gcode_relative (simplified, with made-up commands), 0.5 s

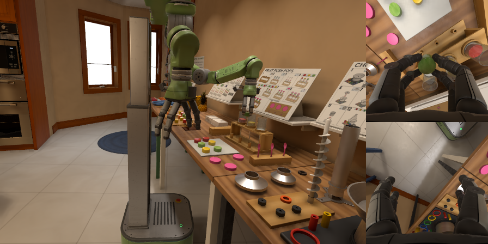R 67 -603 238, 0 0 -100, 71 70 0, 126, tips 18 -74 147, 18 74 147, -18 74 147, -18 -74 147. L 473 -142 208, 0 0 -100, 33 94 0, 19, tips 19 17 146, 18 -18 146, -18 -18 146, -18 18 146. Base. Camera 18 -1222 415, 9 97 -24, 100 -8 5

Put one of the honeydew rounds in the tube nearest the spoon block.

T1 G91 G1 X0.3 Y-0.1 Z-0.1
T2 G91 G1 X74.4 Y-16.0 Z12.3 A0.0 B0.0 C0.0 S4.3
T2 M100 (thumb) -0.8 0.9 0.8
T2 M100 (index) 0.0 0.1 0.2
T2 M100 (middle) 0.0 -1.3 0.1
